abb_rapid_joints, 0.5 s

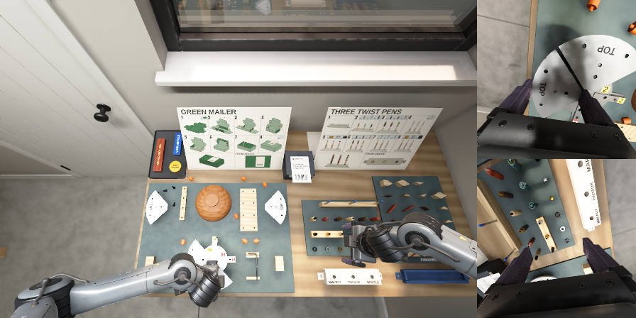R joints 8 77 -54 123 -55 -35 39, 220 -359 1030, 0 0 -100, -99 17 0, 94. L joints 9 34 -80 109 -48 -71 39, 110 90 929, 0 0 -100, 100 1 0, 85. Torso joints 786. Base. Head 0 69. Camera 216 0 1813, 36 0 -93, 0 -100 0
T_ROB_R: MoveAbsJ [7.9,77.1,-54.2,123.5,-55.5,-34.9,39.5], vmax, fine, tool0;
T_ROB_R: g_MoveTo 94.0;
T_ROB_L: MoveAbsJ [9.1,34.1,-80.4,109.2,-48.0,-70.6,38.8], vmax, fine, tool0;
T_ROB_L: g_MoveTo 85.1;
Set_torso [785.9];
Set_base [0.0,0.0,0.0];
Set_head [0.0,68.7];

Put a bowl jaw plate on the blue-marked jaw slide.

T_ROB_L: MoveAbsJ [9.5,34.1,-80.8,108.9,-47.3,-70.2,38.5], vmax, fine, tool0;
T_ROB_L: g_MoveTo 94.0;
